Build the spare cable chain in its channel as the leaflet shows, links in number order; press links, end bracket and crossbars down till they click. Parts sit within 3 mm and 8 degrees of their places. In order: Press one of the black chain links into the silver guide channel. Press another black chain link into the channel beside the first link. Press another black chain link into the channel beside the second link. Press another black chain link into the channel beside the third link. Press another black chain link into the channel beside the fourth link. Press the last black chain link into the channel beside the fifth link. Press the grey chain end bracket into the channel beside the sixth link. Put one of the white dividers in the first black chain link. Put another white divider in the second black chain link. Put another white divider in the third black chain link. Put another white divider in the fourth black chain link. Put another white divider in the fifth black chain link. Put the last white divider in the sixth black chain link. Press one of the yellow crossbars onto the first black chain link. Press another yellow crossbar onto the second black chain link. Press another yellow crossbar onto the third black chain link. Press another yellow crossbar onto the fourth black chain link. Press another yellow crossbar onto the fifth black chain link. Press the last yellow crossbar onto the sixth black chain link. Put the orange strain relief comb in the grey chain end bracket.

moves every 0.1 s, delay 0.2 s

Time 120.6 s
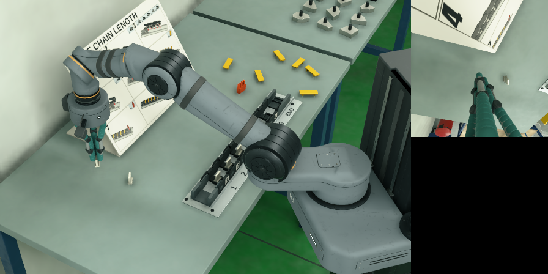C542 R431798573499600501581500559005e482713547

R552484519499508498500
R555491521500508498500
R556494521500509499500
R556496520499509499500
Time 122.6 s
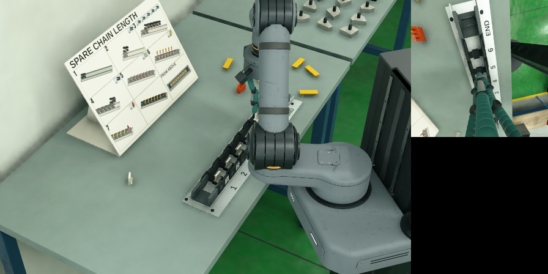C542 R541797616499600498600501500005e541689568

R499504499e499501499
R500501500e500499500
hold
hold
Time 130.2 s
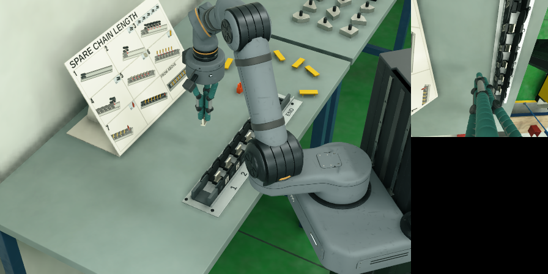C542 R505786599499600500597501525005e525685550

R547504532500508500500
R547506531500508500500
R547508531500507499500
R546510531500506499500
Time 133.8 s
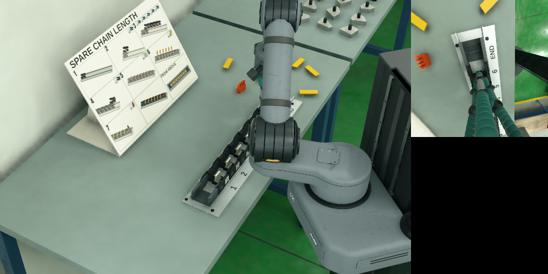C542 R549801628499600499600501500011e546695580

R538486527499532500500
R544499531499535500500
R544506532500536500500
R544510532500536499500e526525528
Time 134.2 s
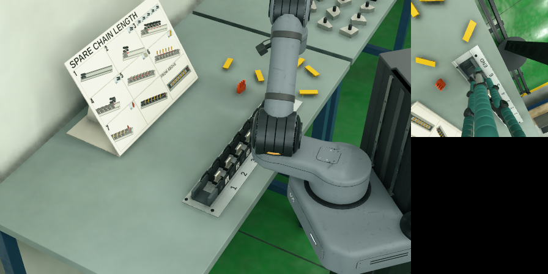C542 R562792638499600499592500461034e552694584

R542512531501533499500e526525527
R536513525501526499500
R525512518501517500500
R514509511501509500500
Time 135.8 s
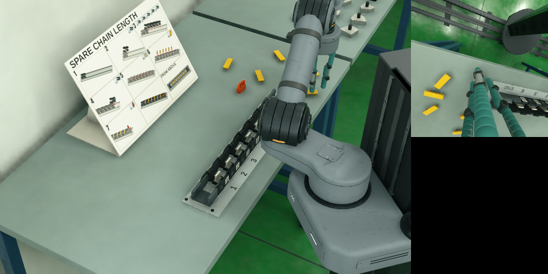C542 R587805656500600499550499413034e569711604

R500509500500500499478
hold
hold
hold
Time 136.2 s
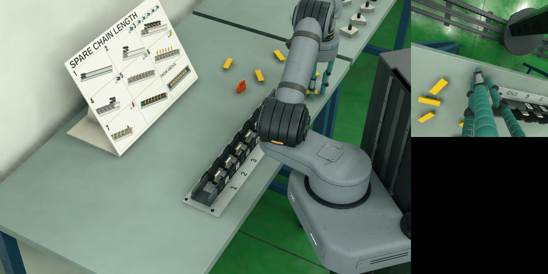C542 R587810655500600500550499413030e569714604

hold
hold
hold
hold
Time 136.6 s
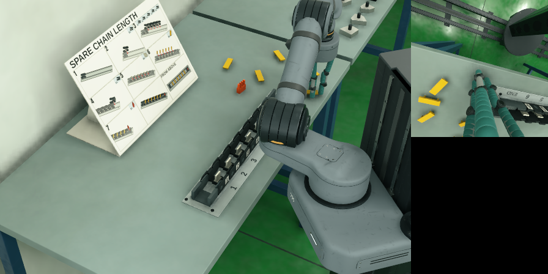C542 R587810655500600500550500413021e569714604

R500493500500499500500
R500480500500498500500
R494467494500492500500
R484460482500482500500
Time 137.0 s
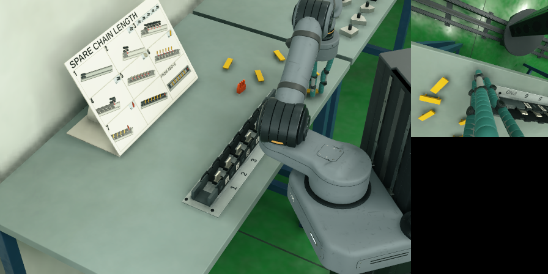C542 R587807655500600500551500414021e569713604

R474463470500474500500
R465475460499470500500
R461487455498466500500
R460494454498464500500
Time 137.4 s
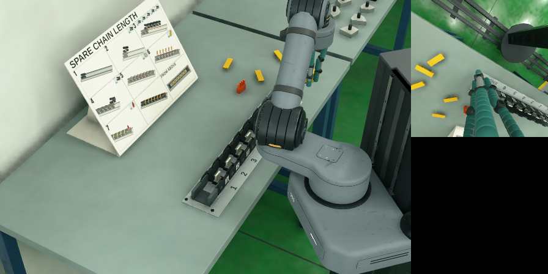C542 R579792646500600502574501433021e564701594

R459497453498462500500
R459500453498460500500
R459502453498458499500
R459503453498457499500
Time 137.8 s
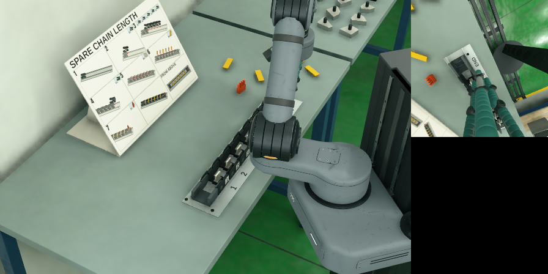C542 R561789626500600501598501483021e552690576

R459504453499457500500
R460505454499458501500
R460505454499459500500
R460505454499460500500
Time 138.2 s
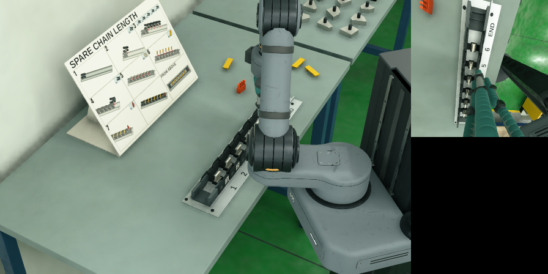C542 R543791605500600501589500546021e542684559

R459506454499462500500
R459507455499464500500
R460507455499467500500
R461507455499469501500
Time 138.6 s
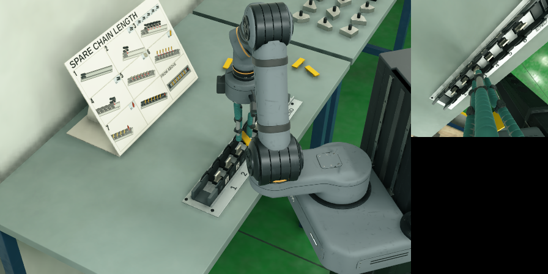C542 R525793585500600500546500589021e535680543

R466508461499475501500
R475508471499483501500
R484506482499490501500
R492503492
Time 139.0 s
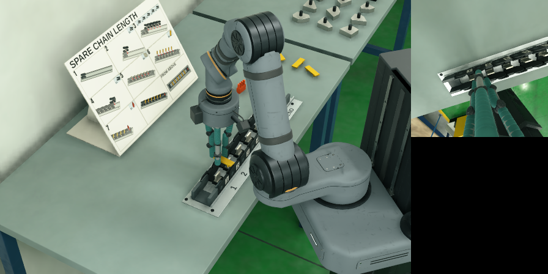C542 R510797567501600500506500600021e529680532

hold
R500501500500500500500
hold
hold
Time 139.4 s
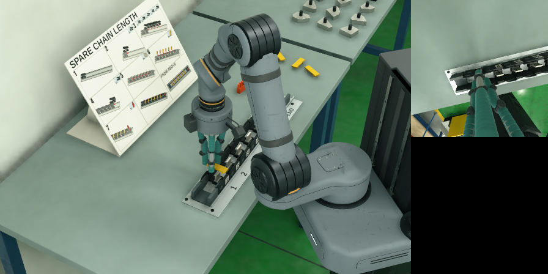C542 R507798563500600499500501600021e527680530

hold
R501505500501499501500
R501509500502498502500
R500509500
R500507500
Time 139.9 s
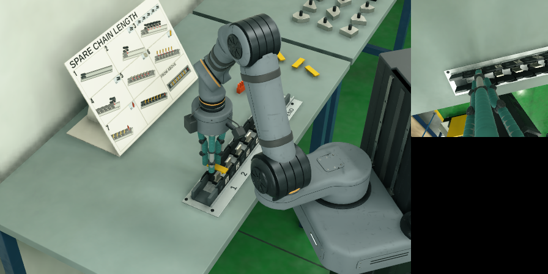C542 R507799563500600500499500600021e527680531

R500508500
R500509500
R500509500
R500511500
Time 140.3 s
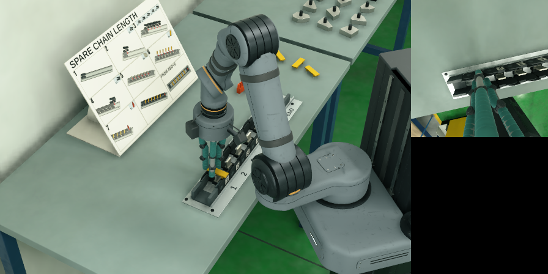C542 R507803563498600501498499600021e526682532

R500511500
R500510500
R500507500
R500504500500499500510
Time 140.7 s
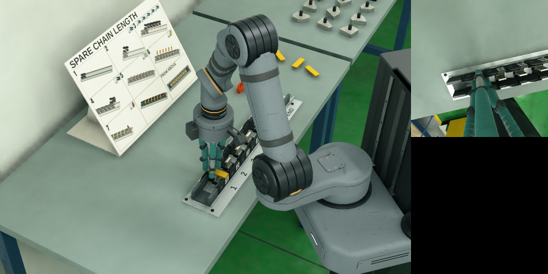C542 R507803563498600501498499600021e526682533

R500503500500499500508
hold
hold
hold
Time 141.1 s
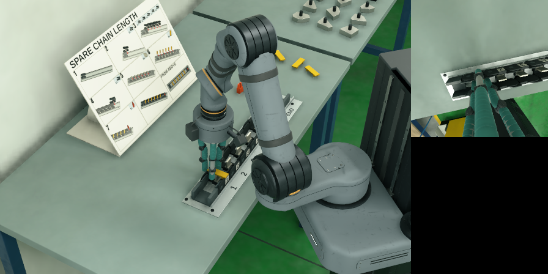C542 R507804564499600501497499600028e526682533

hold
R500500500
hold
hold
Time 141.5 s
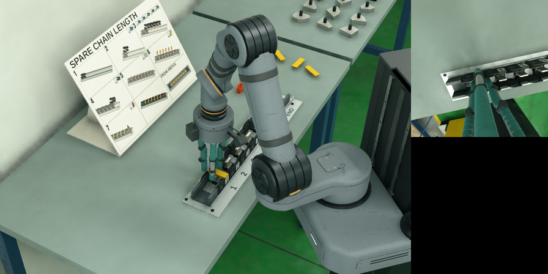C542 R507804563498600501497499600029e526682533

R500493500
R500486500
R500484500
R500486500
R500491501
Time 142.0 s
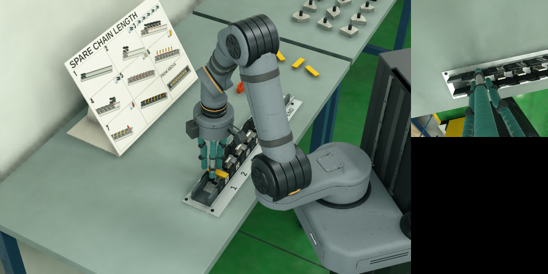C542 R507801563498600501497499600029e527681531

hold
hold
hold
hold
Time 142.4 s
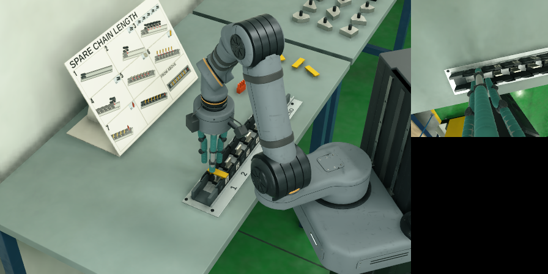C542 R507797564498600501497499600029e529679529

B497498494
B493494484
B488488473
B484483462
B480478452
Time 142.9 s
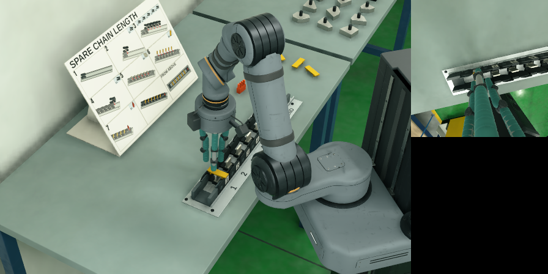C542 R509797566498600501499498600029e530679531

B477474443
B475469436
B474465431
B474461426
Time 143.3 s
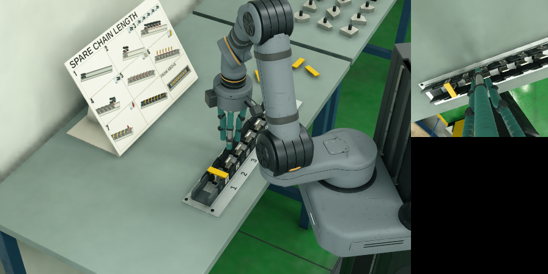C542 R522797589499600502513499599029e537679552

B476458424
B478456424
B481456424
B484457426
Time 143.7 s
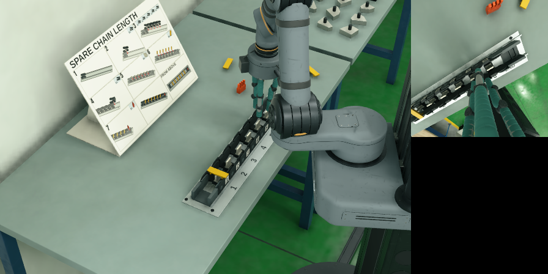C542 R546797623499600502535499594029e553679583

B488459431
B491462437
B494466444
R500500499 B497471453
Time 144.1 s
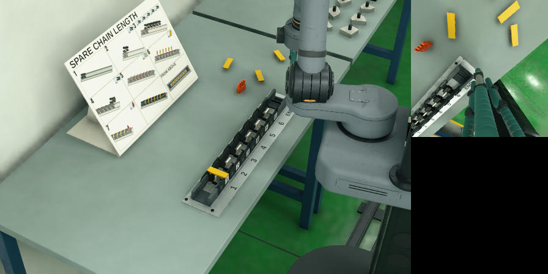C542 R574797654499600502555499583029e571679613

B498477462
B499484473
B499491484
hold
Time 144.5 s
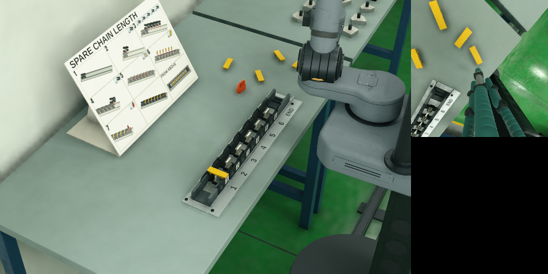C542 R593797672499600502567499574029e585679632

hold
hold
hold
hold
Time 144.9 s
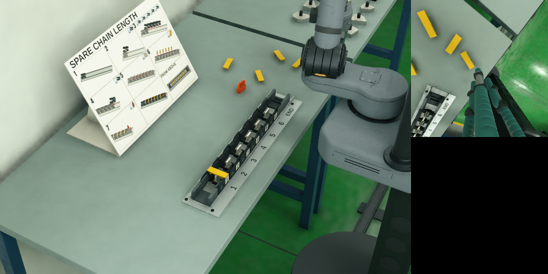C542 R597797674499600502569499572029e587679635

R494500507500497500500
R487499515499493500500
R480500524499487499500
R477502529499484499500
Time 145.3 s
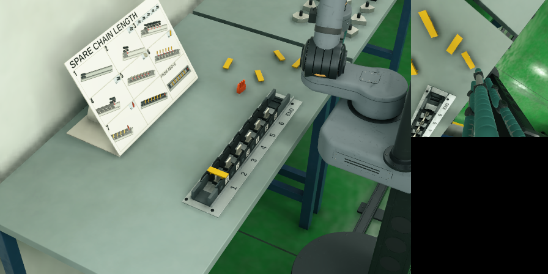C542 R596797675500600502568499574029e587680635

R482506523499487500500
R489509514499492501500
R495507507500496501500
R498503503501498500500
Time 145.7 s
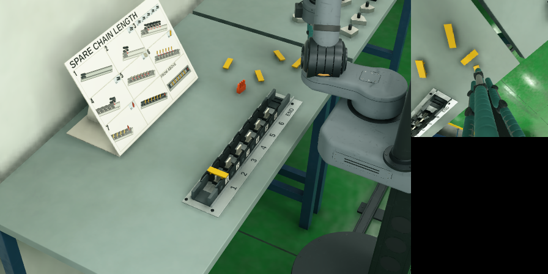C542 R587798686501600499552500586029e584683644

R499501501501499500500
hold
R500500500
hold
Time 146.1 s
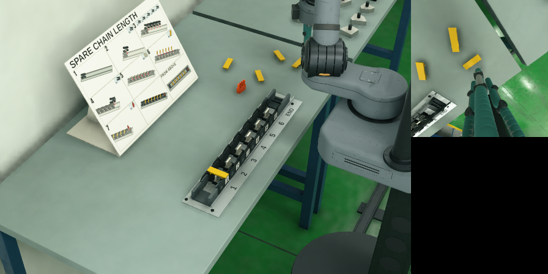C542 R586800688501600499548500588029e583685647

hold
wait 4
R500514498
R500526497501500501500
R500524498
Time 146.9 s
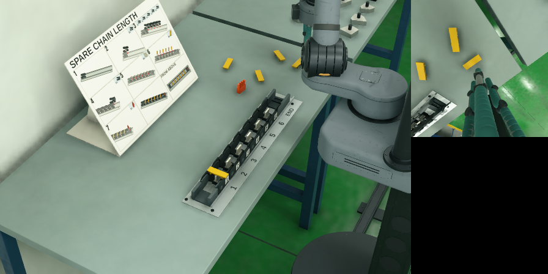C542 R586801688500600500548500588029e583685646

R500514499501500500483
R500506500
R500501500
hold
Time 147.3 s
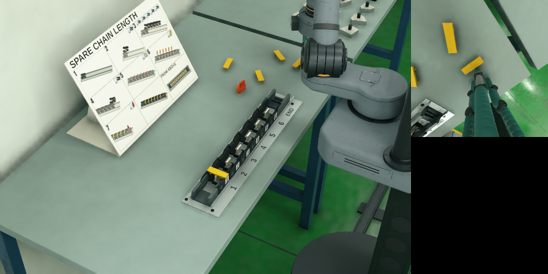C542 R586810687500600500548500588025e584689651

hold
hold
R500498500
R500487500
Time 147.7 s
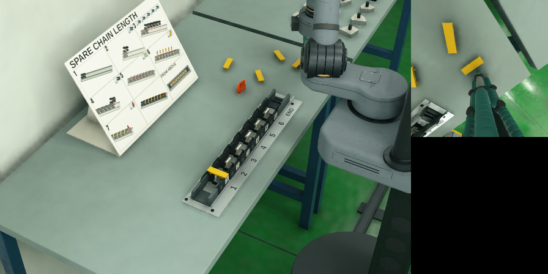C542 R586810687500600501548500588021e584689651

R498474498499499500500
R491465487499497500500
R484462474500496500500
R476470461500495500500
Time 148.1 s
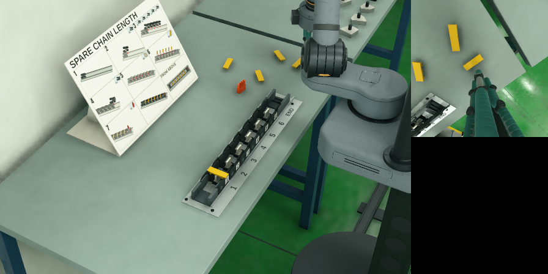C542 R585802686500600500547500588021e583686647

R470481453499495500500
R467490450498494500500
R467495450498493500500
R467499449499493500500
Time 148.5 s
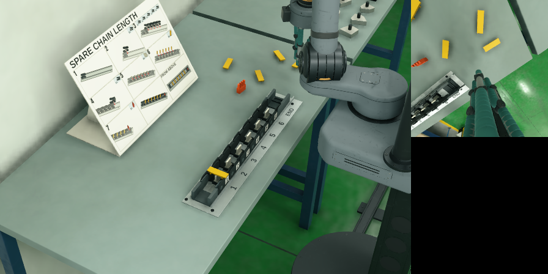C542 R574790669500600501540499591021e578677627

R467501449499493500500
R467501449499493500500e490500459
R467502450499493500500e491502461
R468503449499493500500e494502465
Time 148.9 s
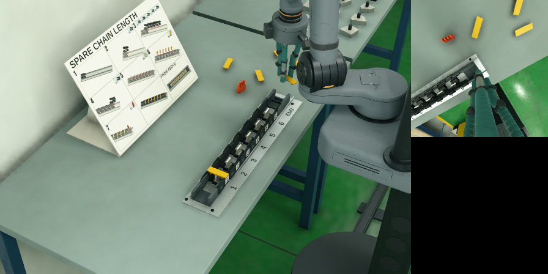C542 R560790646500600501530499595021e573675608

R468504450499492501500
R468504451499492501500
R467504451500493501500
R467505449499493501500
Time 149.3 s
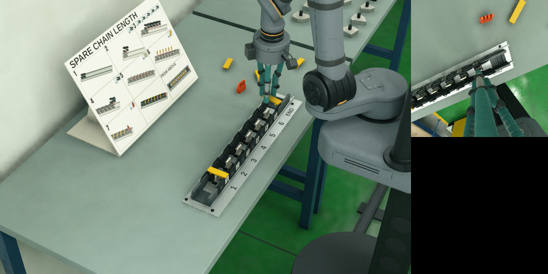C542 R546791624500600500519500598021e570675592

R467505449499493501500
R467505450499493501500
R467506451499494501500
R467507451499495501500
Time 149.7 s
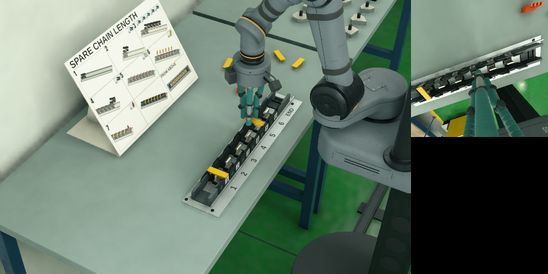C542 R532793602501600501509499600021e566676582

R469507453499495501500
R475507463499496501500
R483507476
R490505488499499502500
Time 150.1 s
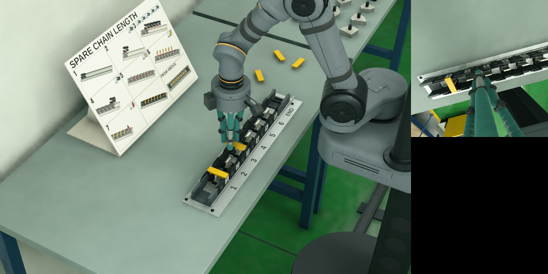C542 R519797581502600501501499600021e558679573

R495502495
hold
hold
hold
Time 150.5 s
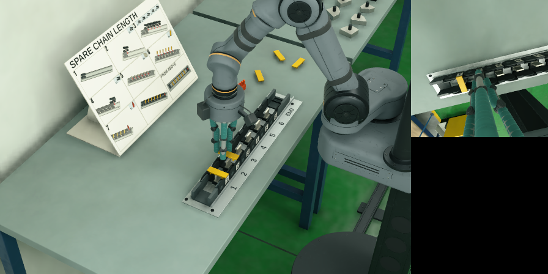C542 R515798576500600500499500600021e555681570

hold
R501502502
R501505503501501501500
R501506503
R500505501
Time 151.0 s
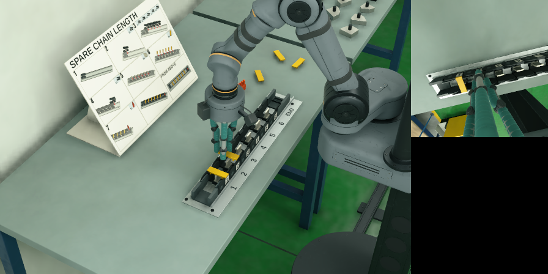C542 R515799576500600500500500600021e555681570

R500505500
R500506500
R500508500
R500509500
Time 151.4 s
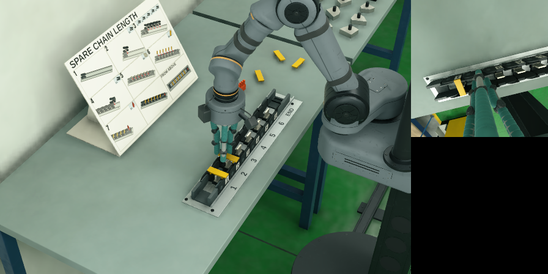C542 R515801577499600501500499600021e554682570

R500510501
R500511500
hold
hold
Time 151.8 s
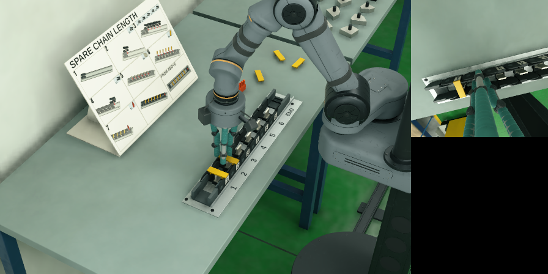C542 R515803577499600501500499600021e552683570

R500507501
R500505501501501500510
R500504501501501500508
R501502501500500500500
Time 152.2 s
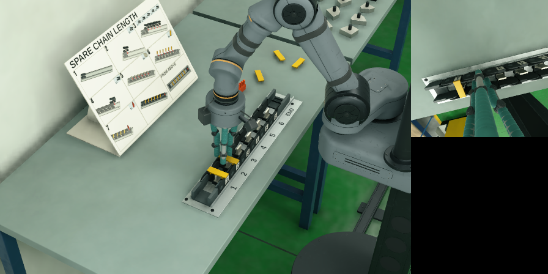C542 R515803577499600501500499600021e552683570

R501499500
R500499500
hold
hold
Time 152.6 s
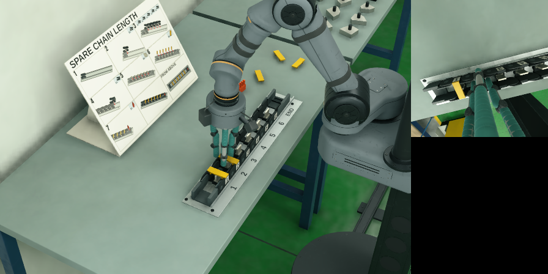C542 R515804577499600501501499600029e552683570

hold
R500487500
R501475504500501500505
R506473521500504500500
R512479541500508499500e517492516
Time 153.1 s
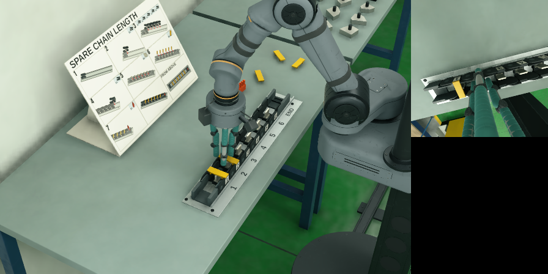C542 R515802577499600501501499600029e553682570

R515488553499511499500e511495522
R517495557500512499500
R518499558500513499500
R517501559500514499500
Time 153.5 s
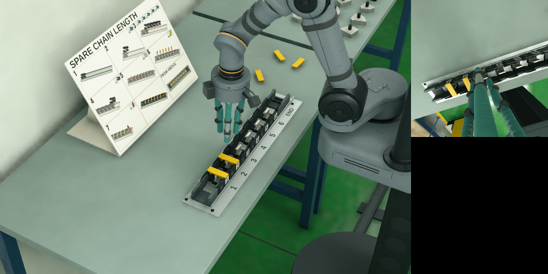C542 R519793592498600500512500599034e561678576

R517502558501515499500
R517503557501516500500
R517503557500516500500
R516503558500516499500
